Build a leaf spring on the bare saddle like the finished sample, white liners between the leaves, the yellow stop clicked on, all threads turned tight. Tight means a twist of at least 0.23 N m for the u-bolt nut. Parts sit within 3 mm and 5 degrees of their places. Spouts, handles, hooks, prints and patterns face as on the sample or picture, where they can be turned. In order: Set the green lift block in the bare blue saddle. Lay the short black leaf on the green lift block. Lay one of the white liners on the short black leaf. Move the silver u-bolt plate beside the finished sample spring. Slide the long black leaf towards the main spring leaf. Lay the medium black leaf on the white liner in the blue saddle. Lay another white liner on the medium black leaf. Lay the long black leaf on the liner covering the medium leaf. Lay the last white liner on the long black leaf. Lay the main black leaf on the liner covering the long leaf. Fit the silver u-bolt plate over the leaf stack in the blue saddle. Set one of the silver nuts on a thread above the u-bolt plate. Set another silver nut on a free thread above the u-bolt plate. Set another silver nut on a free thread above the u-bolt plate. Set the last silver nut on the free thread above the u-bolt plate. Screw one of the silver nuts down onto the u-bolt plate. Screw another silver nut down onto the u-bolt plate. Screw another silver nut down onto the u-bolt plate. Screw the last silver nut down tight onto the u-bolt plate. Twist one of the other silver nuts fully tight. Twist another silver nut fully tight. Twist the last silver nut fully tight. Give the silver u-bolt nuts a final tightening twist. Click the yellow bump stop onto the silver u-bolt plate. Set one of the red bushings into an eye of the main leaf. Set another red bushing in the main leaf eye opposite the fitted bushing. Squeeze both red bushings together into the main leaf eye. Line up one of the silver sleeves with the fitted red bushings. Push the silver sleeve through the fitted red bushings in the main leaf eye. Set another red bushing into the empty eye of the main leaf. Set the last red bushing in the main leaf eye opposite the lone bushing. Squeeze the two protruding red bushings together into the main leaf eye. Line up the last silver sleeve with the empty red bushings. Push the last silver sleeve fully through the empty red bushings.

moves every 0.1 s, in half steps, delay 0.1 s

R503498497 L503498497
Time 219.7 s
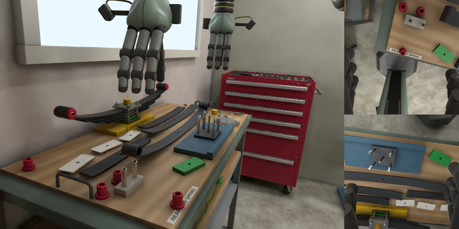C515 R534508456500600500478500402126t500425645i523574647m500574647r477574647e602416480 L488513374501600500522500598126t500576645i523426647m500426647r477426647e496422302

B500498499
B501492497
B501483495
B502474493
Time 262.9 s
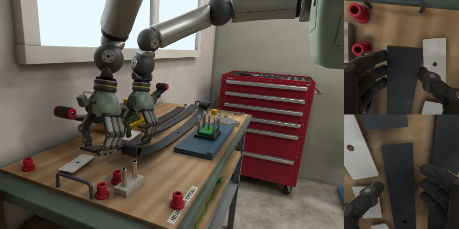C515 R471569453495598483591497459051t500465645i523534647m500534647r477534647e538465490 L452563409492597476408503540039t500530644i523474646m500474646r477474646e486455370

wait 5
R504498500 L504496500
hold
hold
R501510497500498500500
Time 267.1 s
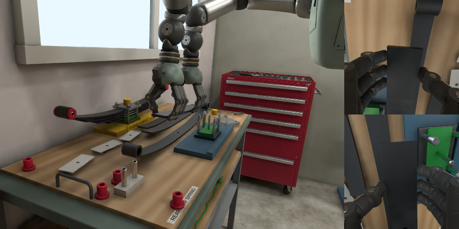C515 R518548481500600495591498459039t500471645i523528646m500528646r477527647e567444529 L499544437497599489409502541039t500530644i523474646m500474646r477474646e490438380

R581470542506500495500 L580482545507500497500e519484542
R579470543507500497500 L580482545507500497500e523480545
R576472542507500497500 L577484544507500497500e518494540
R570484538505500496500 L571496540507498497500e516508539
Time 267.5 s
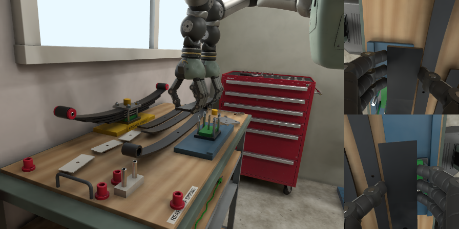C515 R535543492502600500591498459039t500471645i523528646m500528646r477527647e581440537 L516541447500600494409502541039t500530644i523474646m500474646r477474646e495436389

R557500529505498496500 L557510533505500498500e511518534
R531522515 L530528517504500498500e508524527
R509538500 L509540505e500528513
R498526495 L499528498e498520505
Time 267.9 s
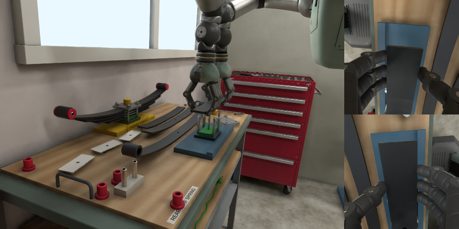C515 R543547497504600502591498459039t500471645i523528646m500528646r477527647e587442541 L524547452501600496409503541039t500530644i523474646m500474646r477474646e496441395

R498508495 L498506496e497508499
R502498495500500500500
R502496495
hold
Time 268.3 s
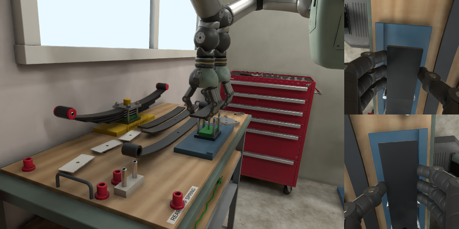C515 R543549497504600502591497459039t500471645i523528646m500528646r477527647e586443541 L524548452501600496409503541039t500530644i523474646m500474646r477474646e496442395

R498502495 L498502496
R496508491 L499508494502498499500
R498512490499498498500 L499512494
R498512492 L499512494
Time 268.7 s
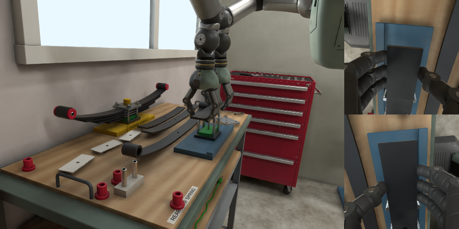C515 R543551496504600502591497459039t500471645i523528646m500528646r477527647e585444540 L524551451502600497409503541039t500530644i523474646m500474646r477474646e496443395

R499512494 L500512496
R499516494 L501514497
R499528494 L501526497
R499542494 L500540496
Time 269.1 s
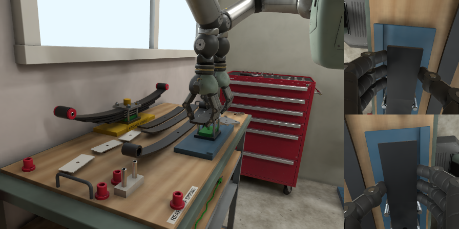C515 R543555496504600502591497459039t500471645i523528646m500527646r477527647e584447540 L524555451502600497409503541039t500530644i523474646m500474646r477474646e495446395

R500550496 L501548497e504532514
R502550495 L501548497e503530512
R502536495 L501534497e504528509
R502520495 L501520497e502516505
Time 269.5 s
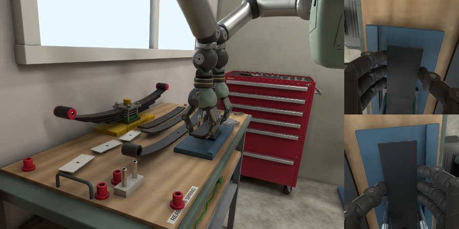C515 R543565496504600502591497459039t500471645i523528646m500527646r477527647e581453539 L524565451502600496409503541039t500530644i523474646m500474646r477474646e496453398

R500508496
L501500497
hold
L501496497
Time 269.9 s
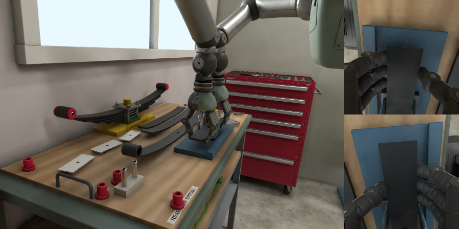C515 R543567496504600502591497459039t500471645i523528646m500527646r477527647e581454539 L524567451502600497409503541039t500530644i523474646m500474646r477474646e496453398

R500500496t500520494i500489498m500489498r500489497 L501498497t500480495i500511497m500511498r500512497
Rt500507498i500496499m500496499r500496499 Lt500493498i500504499m500504499r500504499
Rt500499500i500501500m500501500r500501500 Lt500501500i500499500m500499500r500499500
hold
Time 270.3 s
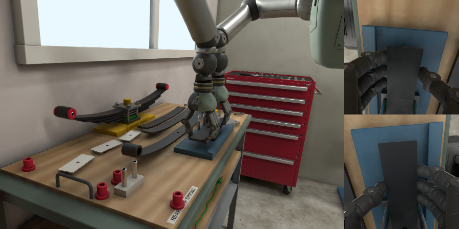C515 R543567496504600502591497459042t500469645i523529647m500529647r477528647e581454539 L524567451502600497409503541043t500532645i523473647m500472647r477472646e496454398

Ri500501500m500501500r500501500 Li500499500m500499500r500499500
Rt500499500i500501500m500501500r500501500 Lt500500499i500499500m500499500r500499500
Rt500498500i500503500m500503500r500503500 Lt500502500i500497500m500497500r500497500
Rt500494500i500506500m500506500r500507500 Lt500506500i500493500m500494500r500493500
Rt500494500i500505500m500505500r500506500 Lm500494500r500494500
Rt500496500i500503500r500504500 Lt500503500
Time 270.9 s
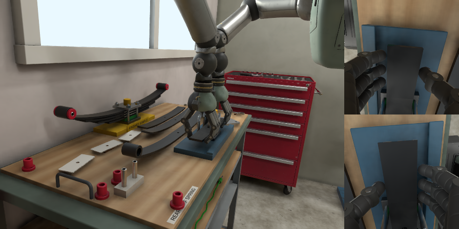C515 R543567496505600501591496459051t500465645i523534647m500534647r477534647e580454539 L524567451502600497409503540052t500537645i523467647m500467647r477467646e496453398

R501494497t500499500r500501500 L501494497t500500501
R501478497 L501470497t500499500
R501460497 L501448497
R503452497 L502460495
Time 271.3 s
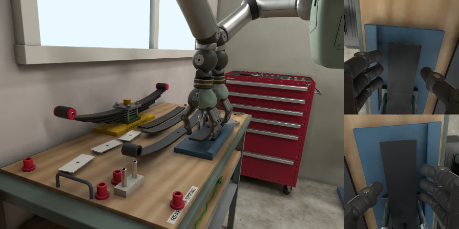C515 R543563496504600501591497459053t500463645i523535646m500535647r477535647e582452540 L524561451502600497409503540054t500537645i523465647m500465647r477465646e496450397

R501456497
R500474500 L501498497
hold
R501498497
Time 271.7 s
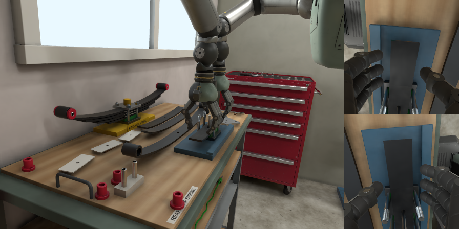C515 R543557496504600501591497459053t500463645i523535646m500535647r477535647e583449540 L524559451502600497409503540054t500536645i523465647m500465647r477465646e496449396

hold
hold
hold
R500498496 L500498496
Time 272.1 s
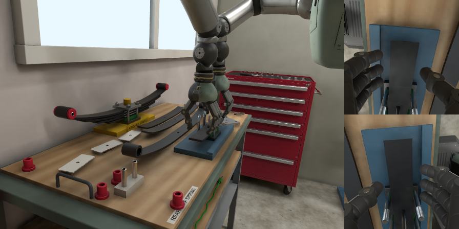C515 R543557495505600501591496459053t500463645i523535646m500535647r477535647e583449540 L524559451502600497409503541053t500536645i523465647m500465647r477465646e496449396

R498498496
R498498496 L500498496
hold
hold
hold
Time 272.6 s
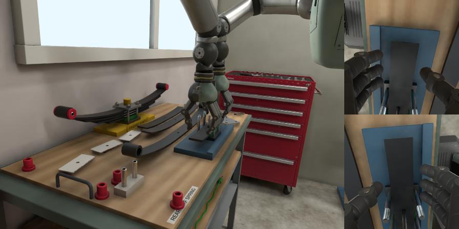C515 R542557495505600501591496459053t500463645i523535646m500535647r477535647e583449540 L524559450502600497409503541053t500536645i523465647m500465647r477465646e495449396

Lt500502501i500496501m500498501r500496501
Lt500512503i500484501m500488502r500482502
Lt500523504i500457497m500475503r500461499
Lt500532501i500450491m500467500r500446488
Lt500529498i500452482m500472498r500452482
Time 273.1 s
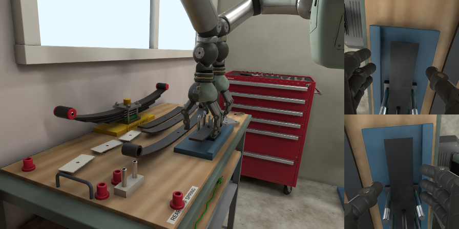C515 R542557495505600501591496459053t500463645i523535646m500535647r477535647e583449540 L524559450502600497409503541096t500556649i523428646m500442650r477429647e495449396

Li500474487m500484497r500476488
Lt500511497i500487491r500488491
Lt500505498i500493495m500498499r500493494
Li500495496
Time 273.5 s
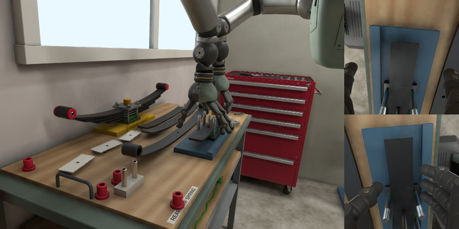C515 R542557495505600501591496459053t500463645i523535646m500535647r477535647e583449540 L524559450502600497409503541126t500575646i523401632m500427647r477401632e495449396

R500494504 L492498497
R499486518 L473500495r500498499
R498476538501500502500 L451500494500502500500
R494466555e539478513 L430500492500504500500
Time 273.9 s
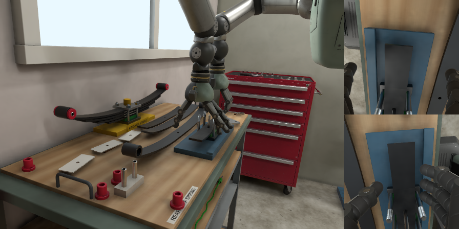C515 R542554500504600502591497459053t500463645i523535646m500535647r477535647e587447541 L518559450502600497409503541126t500575645i523399630m500426647r477397629e494448394

R493460567499500503500e551476516 L417498492
R491456577e553480515 L405498490503504501500
R493454580499502503500e546484510 L402500492503506501500
R493452580 L399500491
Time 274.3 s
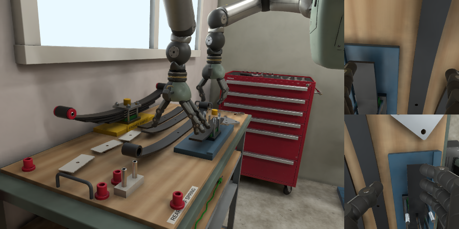C515 R540545517502600501591498459053t500463645i523535646m500535647r477535647e598442545 L498560449501600498410502544126t500576645i523399630m500426647r477397629e492447388

R493454576499500503500 L398500489501504502500
R494462564 L401500490501504502500
R496470548 L399500491503504501500i500498498
R497480528 L402500492503506501500
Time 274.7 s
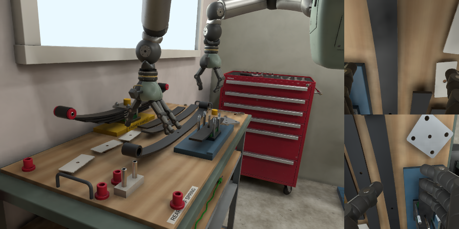C515 R538537532501600500591499459053t500463645i523535646m500535647r477535647e605440546 L475560448501600498412502547126t500576645i523399630m500426647r477397629e491449386

R498488514 L401500490e502528514
L401498490501504502500e504542523
R502498499501502502500 L416508490501504502500t500497500m500503500e510546531
L442524493t500493500i500498498m500507500e515554533
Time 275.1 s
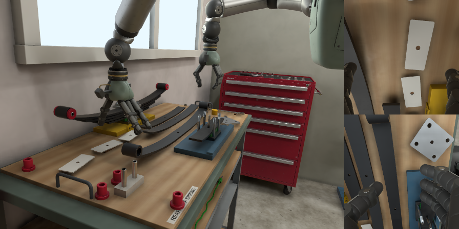C515 R538536534500600500591500459053t500463645i523535646m500535647r477535647e606440546 L454561446501600499413501550126t500575645i523399631m500427647r477397629e492456390

R503498497500500500500e493496499 L467526495502502504500t500490500m500509500e509548524
L488510497t500490499m500510499
Lt500494498i500498498m500510499
L496500495500498500500t500496498m500511499
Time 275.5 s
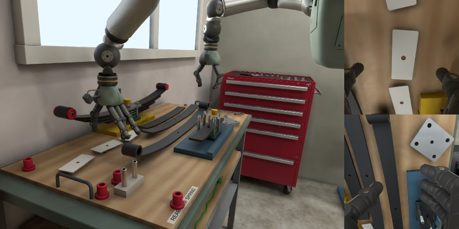C515 R538536534500600500591500459053t500463645i523535646m500535647r477535647e606440546 L449565446500600500414500551103t500560646i523399631m500440647r477397629e493461392

Lt500496499m500511500
Lt500496499m500511500
Lt500494499m500511500
Lt500492500m500511500
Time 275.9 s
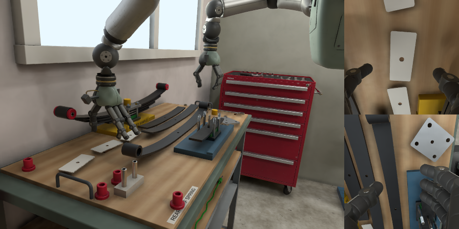C515 R538536534500600500591500459053t500463645i523535646m500535647r477535647e606440546 L449565446500600500414500551084t500555645i523400631m500453646r477397629e493461393

Lt500491500m500511500
Lt500491500m500505500
Lt500492500m500504500
Lt500492500
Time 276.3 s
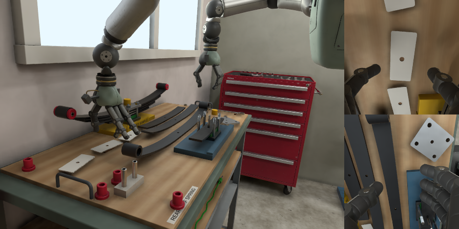C515 R538536534500600500591500459053t500463645i523535646m500535647r477535647e606440546 L449565446500600500414500551067t500546645i523400631m500462646r477397629e493461393

Lt500502500m500503500
Lt500493499i500499499m500516497r500502502
Lt500498500i500498498m500501500r500501500
Lt500495500m500497501
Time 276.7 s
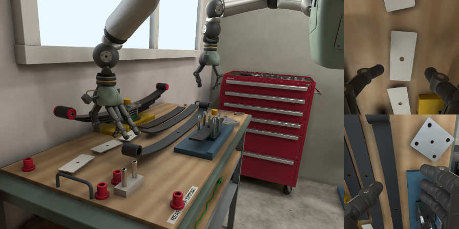C515 R538536534500600500591500459053t500463645i523535646m500535647r477535647e606440546 L449565446500600500414500551053t500541645i523400632m500471645r477399630e493461393

L503502497i500496496r500498498
L503508497r500498498
L503516497
L504524498r500496496
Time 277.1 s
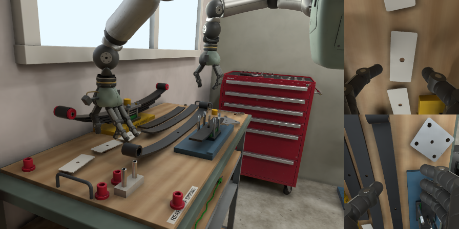C515 R538536534500600500591500459053t500463645i523535646m500535647r477535647e606440546 L449567446500600500414500551058t500539645i523400632m500464647r477401633e494463394

L504528498r500496496
L503528497
L503526497
L503524497
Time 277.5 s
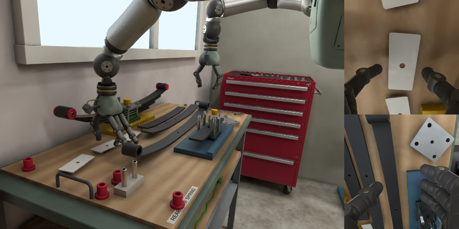C515 R538536534500600500591500459053t500463645i523535646m500535647r477535647e606440546 L449573447500600500414500551058t500539645i523400632m500464647r477401633e495468396

L504516498
L503510497
hold
L502500495
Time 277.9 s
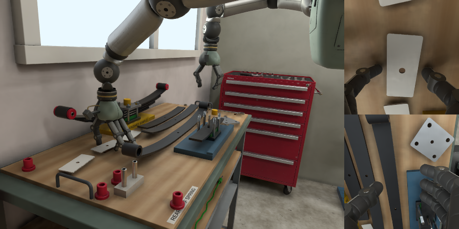C515 R538536534500600500591500459053t500463645i523535646m500535647r477535647e606440546 L449576447500600500414500551058t500539645i523400632m500464647r477401633e496470397

Lt500498500i500497497m500502500
Lt500495500m500505500
hold
L503500497t500495500i500497497m500505500
Lt500495500m500505500
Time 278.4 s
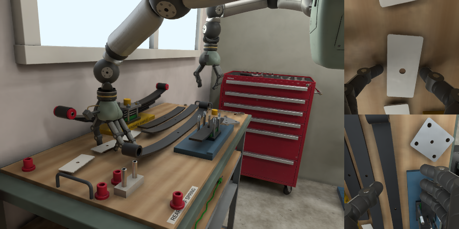C515 R538536534500600500591500459053t500463645i523535646m500535647r477535647e606440546 L449576447500600500414501551051t500535645i523401632m500466647r477401633e497471397

Lt500495500m500505500
Lt500495500m500505500
Lt500495500m500505500
Lt500495500m500505500
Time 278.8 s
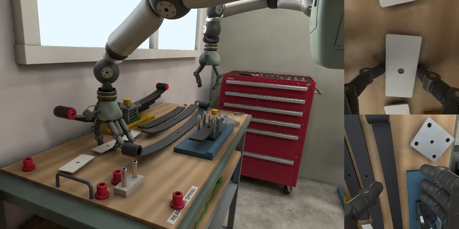C515 R538536534500600500591500459053t500463645i523535646m500535647r477535647e606440546 L449576447500600500414501551043t500529645i523401633m500469647r477401633e497471397

Lt500499500m500501500
Lt500497499i500497498m500507499r500497498
Lt500495499i500501501m500510498r500501501
Li500504503r500504503
Lt500494499i500506505m500510498r500506505
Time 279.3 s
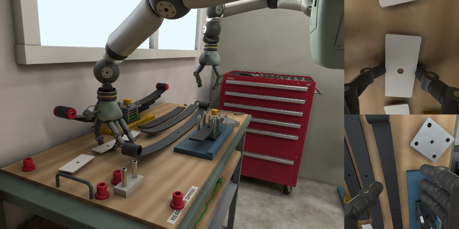C515 R538536534500600500591500459053t500463645i523535646m500535647r477535647e606440546 L449576447500600500414500551041t500529645i523402633m500470647r477402633e497471397

Li500506504r500506504
Li500505504r500505504
Li500504503r500504503
L505492498i500505503r500504503
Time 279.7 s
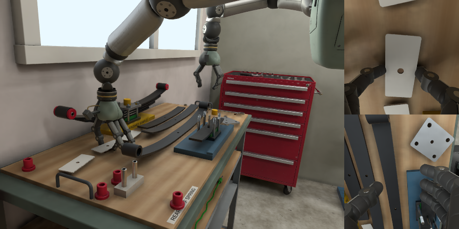C515 R538536534500600500591500459053t500463645i523535646m500535647r477535647e606440546 L449576447500600500414500551041t500528645i523408638m500470647r477408638e496471397

L513468499i500501501r500501500e491484491
L526450504e485470481
L557452514500498500500i500501501r500499499
L582462522500496500500i500501500r500504502
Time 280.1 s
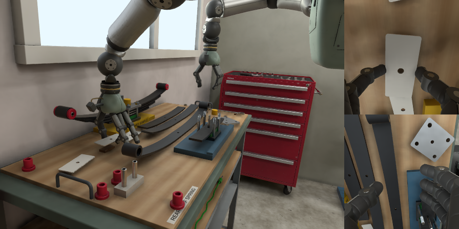C515 R538536534500600500591500459053t500463645i523535646m500535647r477535647e606440546 L455568449500600500413500550041t500528645i523409639m500470647r477410639e493464392

L589466527i500500499r500506503
L588468528500498500500
L588470528499496498500r500505503e505480511
L589470527e507480516
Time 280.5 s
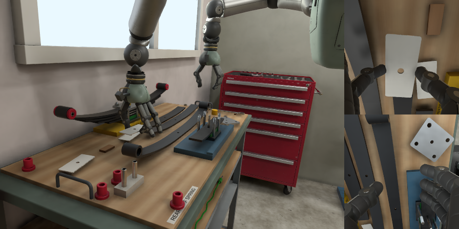C515 R538536534500600500591500459053t500463645i523535646m500535647r477535647e606440546 L475561455500600500412500548041t500528645i523414642m500470647r477416642e492458390

Re493500499 L589470527502498499500e507484516
L588468528502496499500
L587470526
L588468528500498500500e522474538
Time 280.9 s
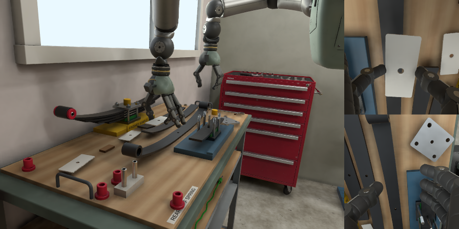C515 R538536534500600500591500459053t500463645i523535646m500535647r477535647e606440546 L494555462500600500411500546041t500528645i523414642m500470647r477418643e494455393

L588470528500496500500e525458541
L588468528e528466542
L588468528499498498500
L588470528501498497500e533476544
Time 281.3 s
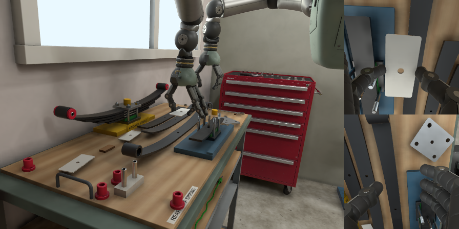C515 R538536534500600500591500459053t500463645i523535646m500535647r477535647e606440546 L513548469500600499410500544041t500528645i523414642m500470647r477418643e499448402

L588470528502496499500e538466544
L584472525e538482544
L576484522500498500500e530500537
L561502518
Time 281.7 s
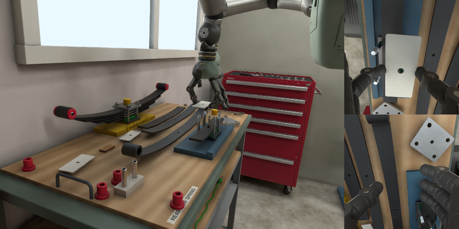C515 R538536534500600500591500459053t500463645i523535646m500535647r477535647e606440546 L531543475500600500409500542041t500528645i523414642m500470647r477418643e507443411

L533528509
L509540500
L500526496
hold
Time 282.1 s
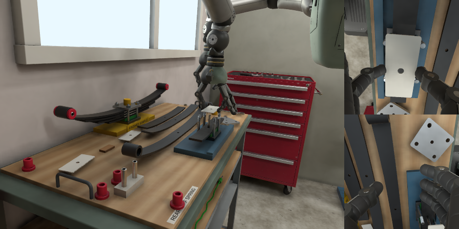C515 R538536534500600500591500459053t500463645i523535646m500535647r477535647e606440546 L536549476500600500409500542041t500528645i523414642m500470647r477418643e509448414

hold
hold
L500502500500498500500
L497508499
